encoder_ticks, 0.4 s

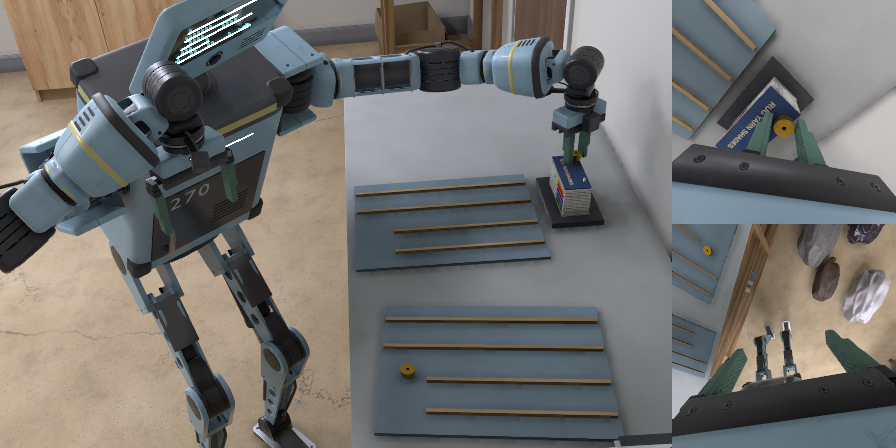R joints 141 37 -70 106 -60 115 -101, 398 -167 363, 0 0 -100, 0 -100 0, 110. L joints 100 68 -57 48 74 -98 149, 485 695 102, 0 0 -100, 14 99 0, 32. Torso joints 394. Base. Camera 1382 -614 1088, -65 47 -59, 63 77 -9
3650,2467,1253,3254,1363,3361,904,110,3188,2818,1403,2595,2885,934,3746,32,394,0,0,2048

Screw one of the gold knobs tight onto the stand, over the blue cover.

3650,2467,1253,3254,1363,3361,904,110,3188,2818,1403,2596,2885,934,3746,20,394,0,0,2048
